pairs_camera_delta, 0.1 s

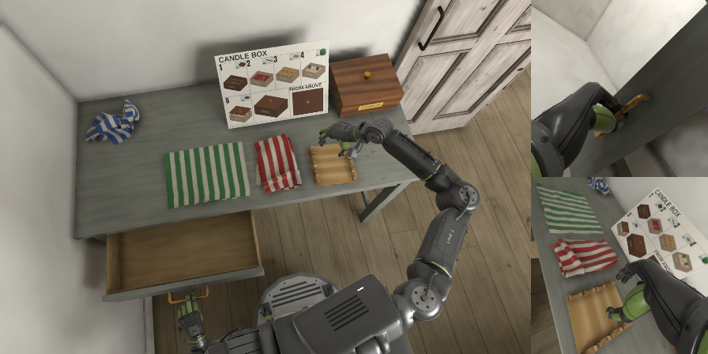R 234 -102 1197, -6 45 89, -77 -59 25, 60, tips 15 9 124, 24 84 125, 6 84 125, -10 40 66, -22 39 60. L -277 439 1257, -31 -77 55, 0 58 81, 0, tips 17 -40 124, 23 -49 125, 5 -44 121, -10 -43 56, -22 -42 50. Base. Camera 2052, -2 -36 -93

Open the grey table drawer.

R: position x=+0 y=+0 z=+0 grip=+1 thumb thumb_x=+0 thumb_y=+0 thumb_z=+0 index index_x=+0 index_y=+0 index_z=+0 middle middle_x=+0 middle_y=+0 middle_z=+0 ring ring_x=+0 ring_y=+0 ring_z=+0 little little_x=+0 little_y=+0 little_z=+0 | L: position x=+2 y=+10 z=-6 rotation rx=-0.1 ry=+0.0 rz=+0.1 thumb thumb_x=+1 thumb_y=-19 thumb_z=-7 index index_x=-2 index_y=+9 index_z=-4 middle middle_x=+0 middle_y=+0 middle_z=+0 ring ring_x=+0 ring_y=+0 ring_z=+0 little little_x=+1 little_y=+0 little_z=+0 | base forward=+0 left=+0 turn_left=+0.0
